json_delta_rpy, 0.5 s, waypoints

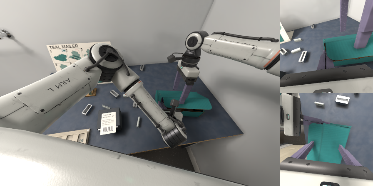R 488 -125 155, -23 -4 -97, 96 16 -23, 110. L 448 -41 92, 80 12 -59, 15 -99 0, 2. Base. Head 12 52. Camera 144 15 560, 60 13 -79, 21 -98 0

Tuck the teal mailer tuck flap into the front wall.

{"right": {"position": {"x": -0.9, "y": -0.3, "z": -4.7}, "rotation": {"roll": 0.0, "pitch": -0.3, "yaw": 0.0}}, "left": {"position": {"x": 0.0, "y": -0.2, "z": 0.1}, "rotation": {"roll": 0.0, "pitch": -0.1, "yaw": 0.0}, "grip": 0.18}, "head": {"pan": -0.1, "tilt": -0.1}}
